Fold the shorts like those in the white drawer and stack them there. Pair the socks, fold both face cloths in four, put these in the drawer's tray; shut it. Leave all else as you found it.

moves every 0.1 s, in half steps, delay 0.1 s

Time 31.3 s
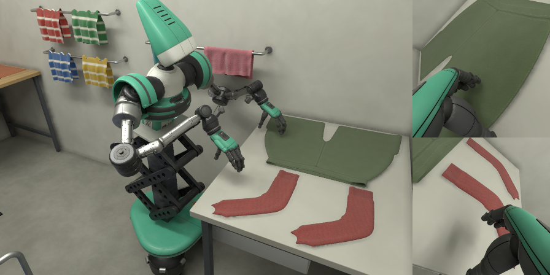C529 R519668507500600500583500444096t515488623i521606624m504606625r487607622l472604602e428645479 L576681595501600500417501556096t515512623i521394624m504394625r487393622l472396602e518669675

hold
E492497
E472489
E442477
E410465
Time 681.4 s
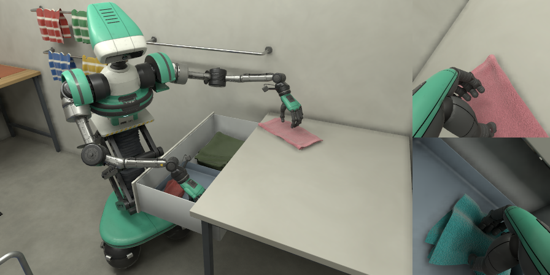C529 R486729514500600500590500456051t516520624i521584626m504588625r488589621l473587610e379671529 L597672594500600500448500585054t515488624i521419625m504419625r487419622l472417610e512633652

Rt500486499i500507499m500504500l500506498
Rt500492499i500505499m500503500l500503499
Rt500497500i500504500m500502501
hold
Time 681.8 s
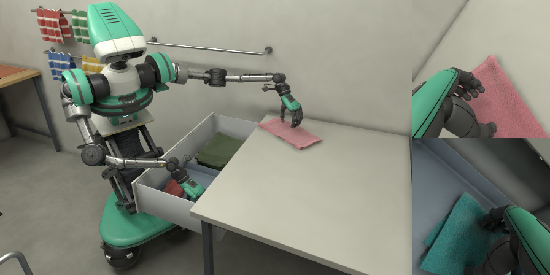C529 R486729514500600500590500456077t515501624i521593625m504593625r488593621l473594607e379672529 L597672594500600500448500585054t515488624i521419625m504419625r487419622l472417610e512633652

Rl500501500
hold
hold
R500500500
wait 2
R500486500i501500500
R500472500m500500499
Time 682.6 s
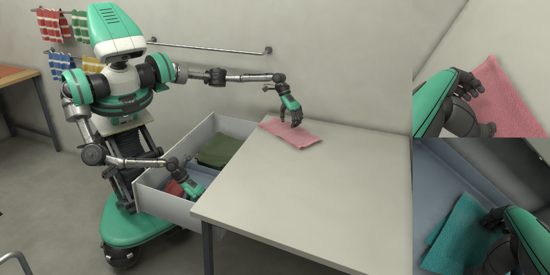C529 R486729514500600500590500456079t515500624i521594625m504594626r488593621l473594608e379672529 L597672594500600500448500585054t515488624i521419625m504419625r487419622l472417610e512633652

R498458499i500499500m500499499
R496448499501500496500
R491442499500500493500
R486444500500498490500
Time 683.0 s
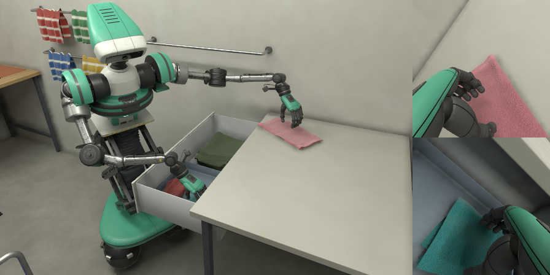C529 R485719514502600500590498456079t515500624i521594625m504593625r488593621l473594608e376671527 L597672594500600500448500585054t515488624i521419625m504419625r487419622l472417610e512633652

R483444500498496489500
R480446498500496490500
R478444497500498490500
R476446495500498490500t500502500i500498500m500498501r500499500l499500500e465494480
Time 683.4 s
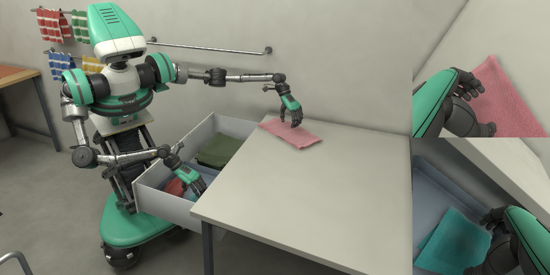C529 R482708514509600499590492458079t515500624i521594625m504593625r488593621l473594608e371671524 L597672594500600500448500585054t515488624i521419625m504419625r487419622l472417610e512633652

R476448495500496490500t500507501i500496501e465490480
R479448492503496490500t500502500i500498500m500498500r500497500l500498501e468490482
R478448489503496490500t500505500i500497500
R476450488501494491500t501517499i500491500m500495499r500496500l500498501
